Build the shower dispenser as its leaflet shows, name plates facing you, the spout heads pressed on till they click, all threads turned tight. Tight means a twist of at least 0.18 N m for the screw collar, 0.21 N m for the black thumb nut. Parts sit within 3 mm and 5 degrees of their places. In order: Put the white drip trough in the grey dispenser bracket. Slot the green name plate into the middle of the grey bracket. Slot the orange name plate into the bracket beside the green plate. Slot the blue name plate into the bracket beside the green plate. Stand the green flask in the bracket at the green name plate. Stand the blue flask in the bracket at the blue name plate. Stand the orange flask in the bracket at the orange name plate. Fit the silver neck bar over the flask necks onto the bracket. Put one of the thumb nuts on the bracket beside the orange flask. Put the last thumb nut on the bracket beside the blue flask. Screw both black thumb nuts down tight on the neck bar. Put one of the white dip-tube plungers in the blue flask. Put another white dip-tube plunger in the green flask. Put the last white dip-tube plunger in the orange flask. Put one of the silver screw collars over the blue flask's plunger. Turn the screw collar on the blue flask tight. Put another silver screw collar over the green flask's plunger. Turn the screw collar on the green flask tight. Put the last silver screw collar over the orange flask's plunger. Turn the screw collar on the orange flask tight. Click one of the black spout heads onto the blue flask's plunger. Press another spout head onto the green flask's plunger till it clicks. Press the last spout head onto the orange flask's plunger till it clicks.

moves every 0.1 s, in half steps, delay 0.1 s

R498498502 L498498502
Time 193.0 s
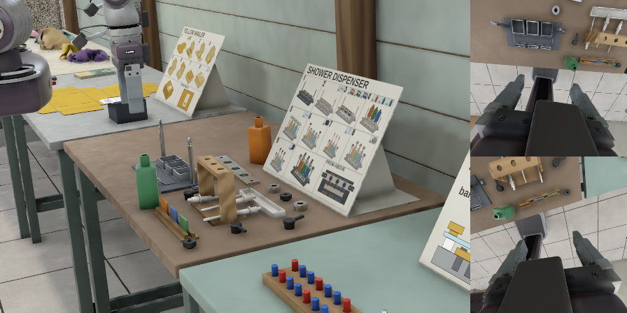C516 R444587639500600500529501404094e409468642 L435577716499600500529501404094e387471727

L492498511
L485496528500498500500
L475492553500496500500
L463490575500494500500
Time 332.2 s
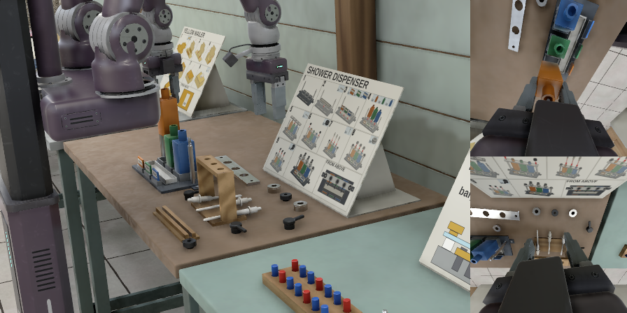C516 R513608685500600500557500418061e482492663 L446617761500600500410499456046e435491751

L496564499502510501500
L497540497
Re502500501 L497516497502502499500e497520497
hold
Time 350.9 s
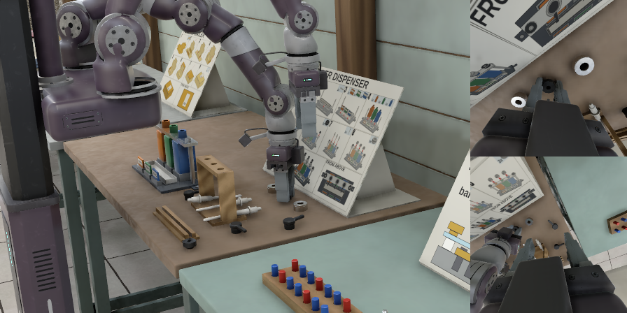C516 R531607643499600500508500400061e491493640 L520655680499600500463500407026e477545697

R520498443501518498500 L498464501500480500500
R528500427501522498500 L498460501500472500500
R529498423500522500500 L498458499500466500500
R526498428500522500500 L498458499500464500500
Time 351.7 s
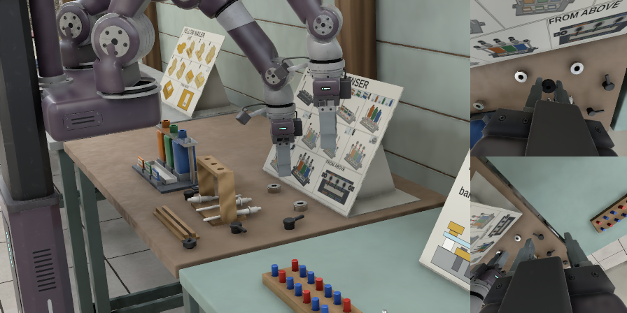C516 R541608621499600501485501401061e496497627 L520638680499600500509500400026e474531698

L498458499500464500500
L498458499500464500500
L498456501500464500500
L498456501499464502500
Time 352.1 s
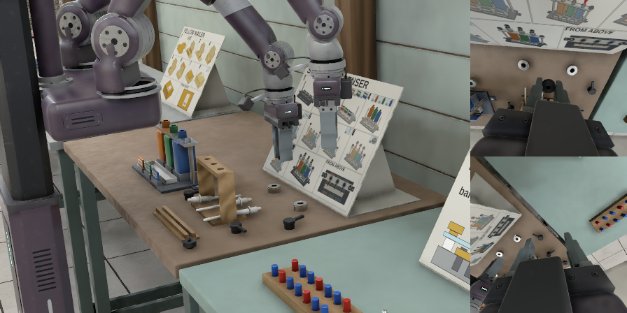C516 R541608621499600501485501401061e496497627 L520629680500600500536500407026e472524698

L498456501499462502500
L498458501500462500500
L498462501500466500500
L498464499500470500500
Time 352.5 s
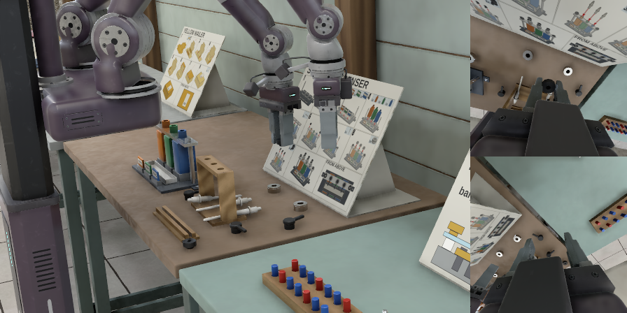C516 R541608621499600501485501401061e496497627 L520621680500600500557500418026e471519699

L498472501500478500500
L498482501500486500500
L498490501
L498496501500498500500
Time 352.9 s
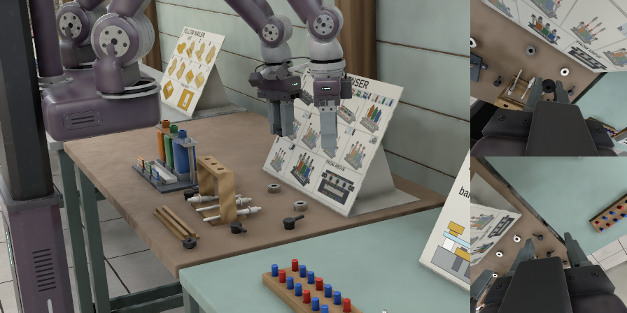C516 R541608621499600501485501401061e496497627 L520616680500600500569500428026e469515700

hold
hold
B499501500
B495505500
B486514500
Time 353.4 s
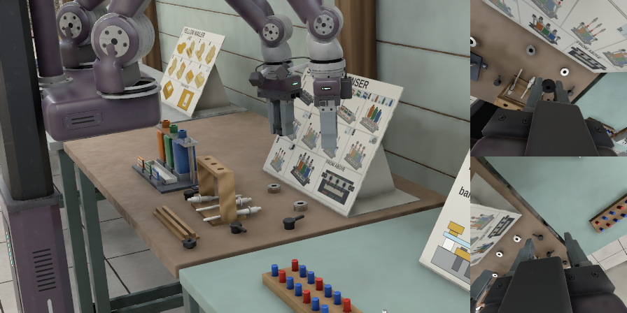C516 R541608621499600501485501401061e495497628 L520616680500600500569500428026e468515700

B477524500
B468533500
B462539500
B458544501
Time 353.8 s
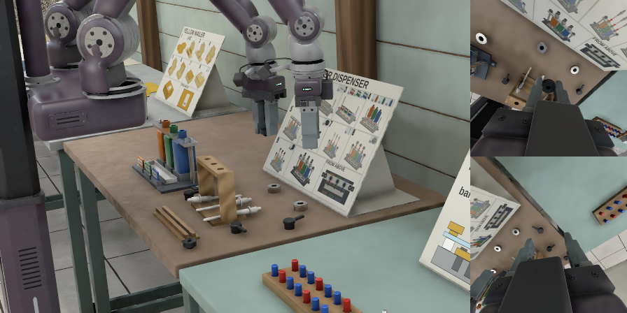C516 R529608626499600501485501401061e483496632 L508616685499600500569500428026e457515705

B457545501
B459543500
B463539500
B469532500
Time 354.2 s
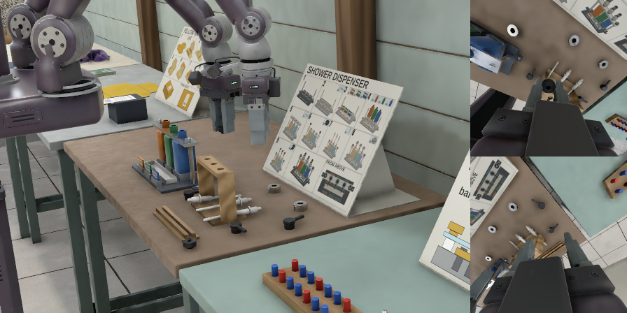C516 R502607637499600501485501401061e455497645 L481616697500600500569500428026e429516717

B477523500
B487513500
hold
hold
